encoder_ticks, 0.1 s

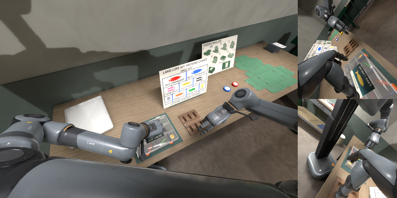R joints 33 84 -66 92 -54 73 59, 376 -300 155, -6 5 -100, -50 86 7, 96, tips 17 -13 122, 29 105 124, 6 107 125, -13 40 66. L joints 31 54 -89 140 -4 -63 44, 316 1 157, 19 9 -98, -52 85 -2, 70, tips 16 12 122, 29 -106 124, 6 -44 75, -13 -40 66. Torso joints 803. Base. Head 6 54. Camera 123 7 728, 58 6 -81, 10 -99 0
2427,2999,1301,3100,1439,2884,2723,96,17,-13,122,29,105,124,6,107,125,-13,40,66,2405,2657,1037,3642,2002,1326,2549,70,16,12,122,29,-106,124,6,-44,75,-13,-40,66,803,0,0,2048,2116,2665

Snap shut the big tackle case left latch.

done
